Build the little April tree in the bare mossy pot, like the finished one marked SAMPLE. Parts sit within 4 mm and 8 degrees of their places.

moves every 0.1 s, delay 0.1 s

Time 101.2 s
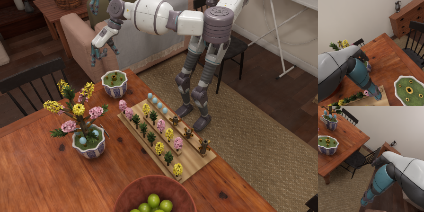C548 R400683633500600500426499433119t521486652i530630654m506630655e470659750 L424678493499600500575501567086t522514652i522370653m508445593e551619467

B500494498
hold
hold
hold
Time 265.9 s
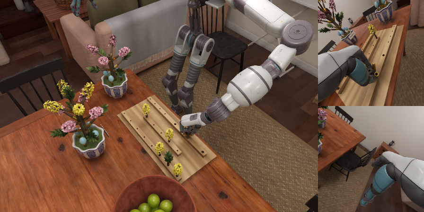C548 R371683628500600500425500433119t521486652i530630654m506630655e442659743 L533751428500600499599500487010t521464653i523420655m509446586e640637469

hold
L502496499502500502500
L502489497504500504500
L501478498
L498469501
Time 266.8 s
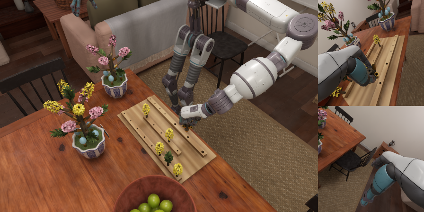C548 R372683628500600500425500433119t521486652i530630654m506630655e442659743 L528731432496600503599504488010t521464653i523420655m509446585e644629471

L467464529t501493498i501506498m500500497
L466465530m500500496
L465467531
L464468532m500499498
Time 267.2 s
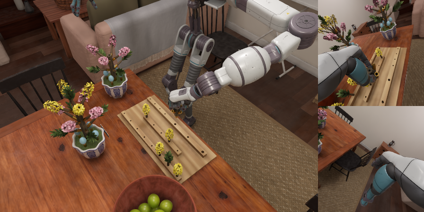C548 R371683628500600500425500433119t521486652i530630654m506630655e442659743 L513716444496600503599504488010t522463653i524420654m509445581e642630470

L462470532
L462471532500499500500
L462472533e476509487
L462472533
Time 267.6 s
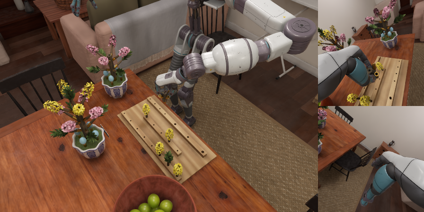C548 R371683628500600500425500433119t521486652i530630654m506630655e442659743 L497703458496600503599504489010t522463653i524420654m509444580e634634465

L462472533501500501500
L462473534
L462475534t501496499i500504499
L461476534t501497499i500503499m500501502
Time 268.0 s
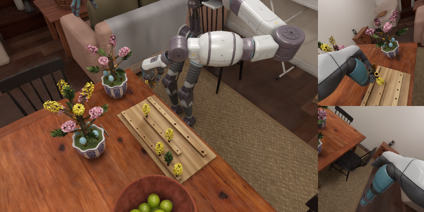C548 R372683628500600500425500433119t521486652i530630654m506630655e442659743 L481692472496600504599505489010t522463653i524420654m509444580e619640458

L460476534500499500500t501496499i500504499
L460476535t500497500i500503500e449508487
L460478535m500500502
L460479535499500501500m500500503
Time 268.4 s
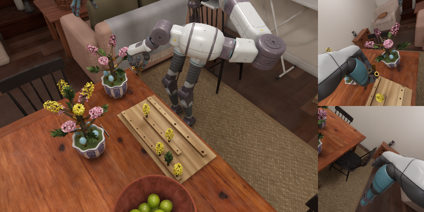C548 R371683628500600500425500433119t521486652i530630654m506630655e442659743 L463681486496600504599504490010t522463653i523420655m509445581e598644453

L460480536
L460481536m500500502
L459483536500499500500e439500499
L458486536e439498502
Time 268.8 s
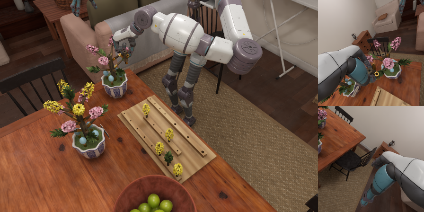C548 R371683628500600500425500433119t521486652i530630654m506630655e442659743 L446673501495600503599505490010t522463654i523420655m509445584e572646451

L458489536
L460495536500500501500
L468503529t501496499i501505499m500500499
L477510521t501495499m500500498
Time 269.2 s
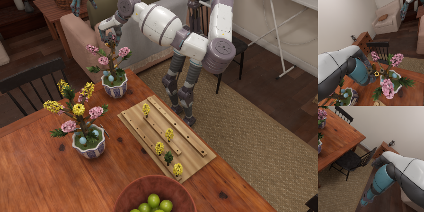C548 R371683628500600500425500433119t521486652i530630654m506630655e442659743 L428670516496600504599505491010t522463654i523420655m509445585e549648454

L488512511t501494498i501506498m500500497
L496510504t500495499i500505499
L500506500t500496499i500504499
Lt500497499i500502499m500500501
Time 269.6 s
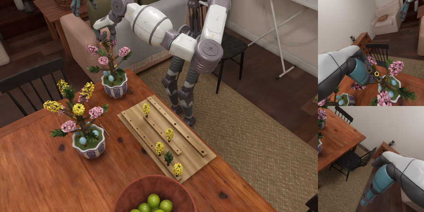C548 R371683628500600500425500433119t521486652i530630654m506630655e442659743 L423674520495600503599505491010t522463653i523420655m509445582e545650455

Lm500500502
Lm500500502
L500501500m500500502
L500504500501500500500
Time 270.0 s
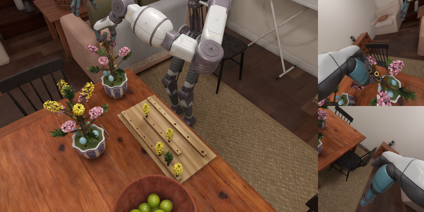C548 R371683628500600500425500433119t521486652i530630654m506630655e442659743 L423674520495600503599505491010t522463653i523420654m509445584e545651455

L500506500
L500507500
L500506500500501500500
L500505500
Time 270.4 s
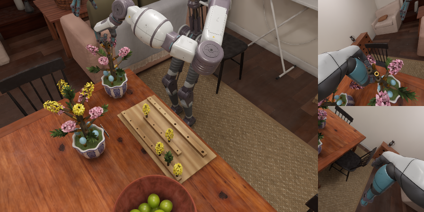C548 R371683628500600500425500433119t521486652i530630654m506630655e442659743 L423677520495600504599505491010t522463653i523420654m509445585e546652455

L500505500
L500508500e503501500
L500511500e503502500
L500511499
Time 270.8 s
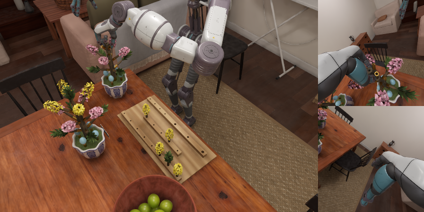C548 R371683628500600500425499433119t521486652i530630654m506630655e442659743 L423680520495600504599505490010t522463653i523420654m509445585e547653456

L500510500
L500505500
hold
hold
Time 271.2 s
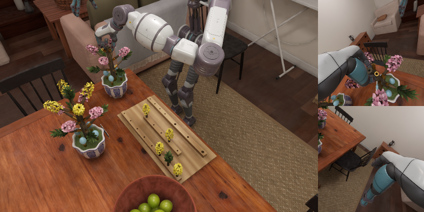C548 R371683628500600500425500433119t521486652i530630654m506630655e442659743 L423683520495600504599505490010t522463653i523420654m509445585e547654456

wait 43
Lt500498500i501504500
Lt500499500i500502500
Lt500500499i500500499
L500501500t500500499i500499500
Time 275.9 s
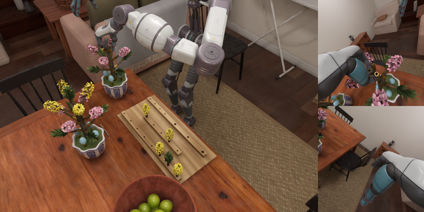C548 R371683628500600500425500433119t521486652i530630654m506630655e442659743 L423683520495600504599505490011t522464653i523420654m509445585e547654456

Lt500501500i500498500
hold
Lt500502501i499498500
Lt500503500i499497500
hold
Lt500503500i500499500m500500502
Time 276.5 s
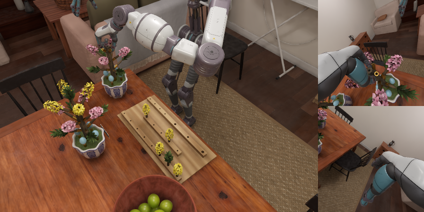C548 R371683628500600500425500433119t521486652i530630654m506630655e442659743 L423683520495600504599505490016t521467653i523415655m509445585e547654456

Lt500501500i500501500m500501504
L500491500t500504500i499497500m500501505
L500476499t500507500i499493500m500501504
L508470491499502501500t500510500i499490500m499500503
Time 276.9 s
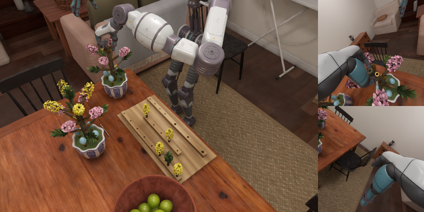C548 R371683628500600500425500433119t521486652i530630654m506630655e442659743 L423679520495600504599505490022t521471653i522412655m509447590e547652455

L520475478497505501500t500509500i499492500m499499502
L531490466496507500500m500499502
L536504460496508501500i500498500e551493490
L536519460496508501500m500500501e555498493
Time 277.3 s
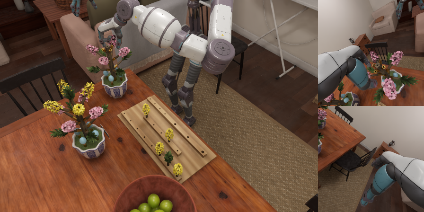C548 R371683628500600500425499433119t521486652i530630654m506630655e442659743 L435674507494600499598506481035t521480653i521404655m509446592e562648452

L534525462496509501500
L532527464495510501500
L531530464495510501500
L531533465495510501500
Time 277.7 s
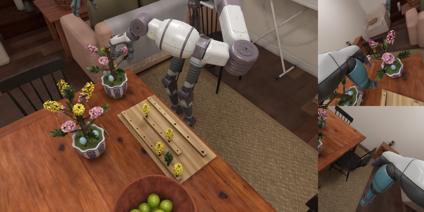C548 R371683628500600500425499433119t521486652i530630654m506630655e442659743 L449685492491599493594506467035t521480653i522404655m508446593e584649452

L531534466495509501500
L530536467495509501500e539497506
L529537468495510501500
L528539469495510501500
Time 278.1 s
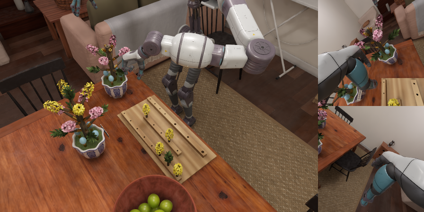C548 R372683628499600500425499433119t521486652i530630654m506630655e442659744 L462700477488598486588504453035t521480653i522404655m508446593e601648454

L527542472495509501500
L524543474495508501500
L521544476495507501500
L516541482496506501500
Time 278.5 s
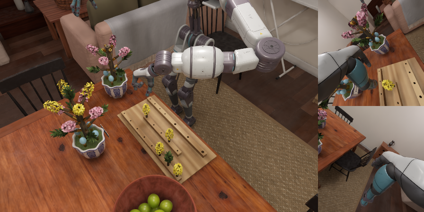C548 R372683628500600500425499433119t521486652i530630654m506630655e442659744 L473719466484597481582502442035t521480653i522404655m508446593e611650458

L510534489498504500500
L504521496499502500500e500503500
L501509500499501500500
L500501500
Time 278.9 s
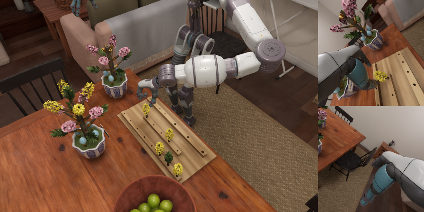C548 R371683628500600500425500433119t521486652i530630654m506630655e442659743 L475729463483596480579501439035t521480653i522404655m508446593e612652458

hold
L500500500
hold
hold
L500500499
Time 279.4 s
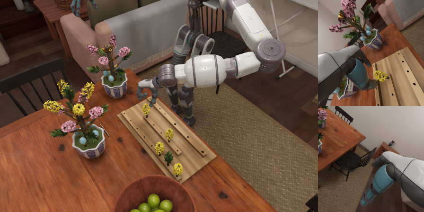C548 R371683628500600500425500433119t521486652i530630654m506630655e442659743 L475728463483596479579501439035t521480653i522404655m508446593e612652458

hold
hold
L500502500
L500510500
L500519500
